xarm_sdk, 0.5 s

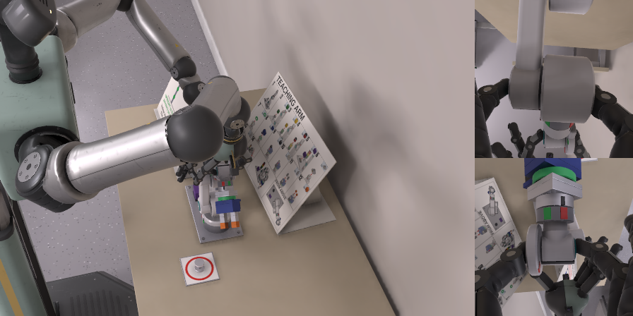R 475 -85 307, -2 19 -98, -100 4 3, 39, tips 0 -30 144, 23 78 145, 0 26 146, -23 89 140. L 465 -4 220, -2 -88 -47, 100 -3 0, 73, tips 0 41 145, 23 -89 140, 0 -50 147, -23 -95 135. Base. Camera 170 -1122 1432, 22 67 -71, 96 -28 3
right.set_servo_cartesian([475.3, -85.2, 307.4, 178.5, 10.8, -92.6])
right.set_gripper_position(261)
right.move_thumb(0.0, -29.9, 144.1)
right.move_index(23.0, 77.5, 145.3)
right.move_middle(0.0, 26.4, 145.8)
right.move_ring(-23.0, 88.7, 140.3)
left.set_servo_cartesian([464.8, -3.7, 220.4, 179.6, 62.1, 88.1])
left.set_gripper_position(493)
left.move_thumb(0.0, 40.8, 144.7)
left.move_index(23.0, -89.0, 140.0)
left.move_middle(0.0, -50.1, 146.9)
left.move_ring(-23.0, -94.9, 135.3)
base.move(0.0, 0.0, 0.0)

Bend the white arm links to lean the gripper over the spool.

right.set_servo_cartesian([443.3, -139.0, 263.1, 178.2, 0.5, -104.7])
right.set_gripper_position(162)
right.move_thumb(0.0, 7.5, 127.3)
right.move_index(23.0, 77.4, 145.4)
right.move_middle(0.0, -24.8, 113.8)
right.move_ring(-23.0, 89.3, 139.8)
left.set_servo_cartesian([466.1, 24.4, 247.9, 179.9, 62.2, 88.5])
left.set_gripper_position(649)
left.move_thumb(0.0, 58.4, 144.7)
left.move_index(23.0, -99.3, 132.4)
left.move_middle(0.0, -60.4, 146.7)
left.move_ring(-23.0, -100.7, 131.3)
base.move(0.1, 0.0, 0.0)
